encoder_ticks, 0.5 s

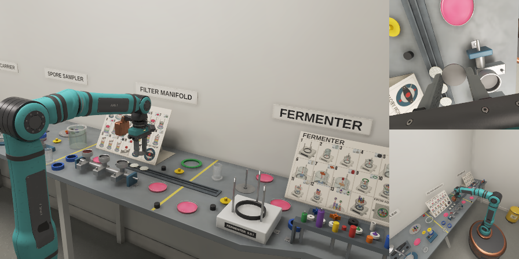R joints -20 -5 107 -1 78 -90, 574 184 139, 0 -1 -100, -94 -34 0, 42. Base. Camera -167 -1050 745, 62 72 -33, 76 -64 3
1821,1996,3263,2042,2932,1028,42,0,0,2048

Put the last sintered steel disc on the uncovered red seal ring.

1606,1978,3247,2049,2967,1241,40,0,0,2048
